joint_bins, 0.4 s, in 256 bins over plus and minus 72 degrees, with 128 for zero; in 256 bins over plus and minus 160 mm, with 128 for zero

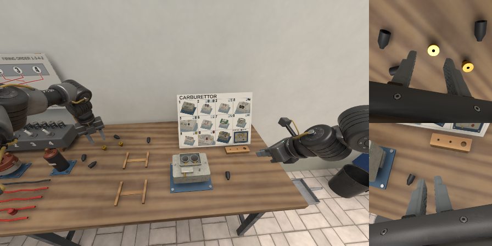R joints 110 56 -114 128 -48 -15 -59, 520 -249 1036, 46 34 -82, 59 -81 0, 14. L joints 100 42 -129 56 -67 24 -33, 595 529 935, -1 -1 -100, 66 -75 0, 45. Torso joints 768. Base. Camera 136 11 1474, 77 9 -63, 12 -99 0

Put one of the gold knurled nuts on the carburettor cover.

128 127 128 128 128 128 128 32 127 128 128 128 129 128 128 103 128 128 128 128
